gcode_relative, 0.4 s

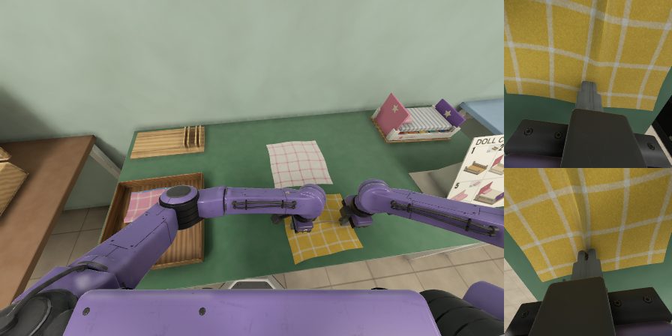R 351 -339 13, 0 0 -100, 100 9 0, 3. L 335 -155 14, -1 0 -100, -100 -9 1, 0. Base. Head 0 55. Camera 120 0 683, 57 0 -82, 0 -100 0

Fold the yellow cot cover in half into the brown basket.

T1 G91 G1 X0.0 Y0.0 Z0.0 A0.0 B0.0 C0.0 S5.5
T2 G91 G1 X0.5 Y-0.8 Z10.4 A0.0 B0.0 C0.0 S4.5
